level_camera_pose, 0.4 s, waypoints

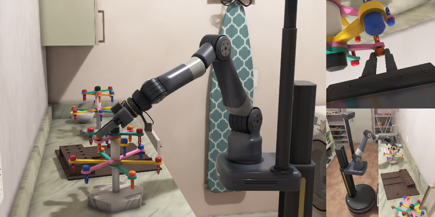R -205 366 1438, -78 62 -10, 12 -1 -99, 21. Base. Camera 633, 0 19 98, 100 0 0
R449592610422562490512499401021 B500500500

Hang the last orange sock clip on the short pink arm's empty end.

R449593610422562490512499401000
